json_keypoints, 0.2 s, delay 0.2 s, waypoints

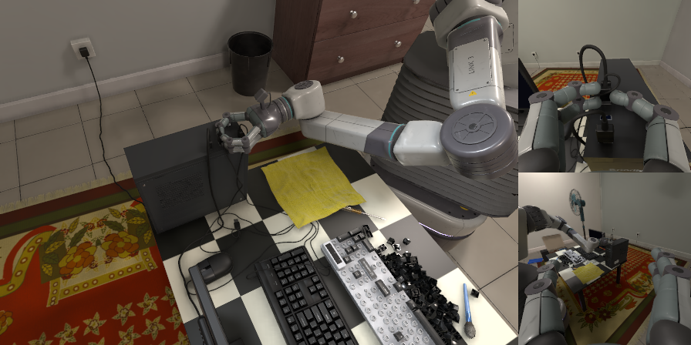R 651 -38 489, -28 96 -7, 96 28 3, 126, tips 0 -75 146, 12 74 147, -12 74 147. L 504 682 278, 48 86 -15, 86 -50 -8, 10, tips 0 15 130, 12 -13 131, -12 -11 132. Camera 170 1085 839, 29 -53 -80, -84 -54 5
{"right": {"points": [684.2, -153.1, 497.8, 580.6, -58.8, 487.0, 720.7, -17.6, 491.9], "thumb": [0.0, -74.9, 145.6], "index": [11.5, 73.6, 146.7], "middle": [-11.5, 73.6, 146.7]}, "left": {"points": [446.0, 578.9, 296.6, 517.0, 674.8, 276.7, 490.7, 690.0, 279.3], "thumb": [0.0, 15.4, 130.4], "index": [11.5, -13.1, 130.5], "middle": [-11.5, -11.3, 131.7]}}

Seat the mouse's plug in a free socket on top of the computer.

{"right": {"points": [684.2, -153.9, 497.2, 580.6, -59.6, 486.2, 720.7, -18.3, 491.3]}, "left": {"points": [446.9, 578.3, 293.9, 512.8, 677.3, 275.2, 495.4, 687.1, 276.9], "thumb": [0.0, 7.4, 126.2], "index": [11.5, -7.9, 128.3], "middle": [-11.5, -3.3, 127.7]}}
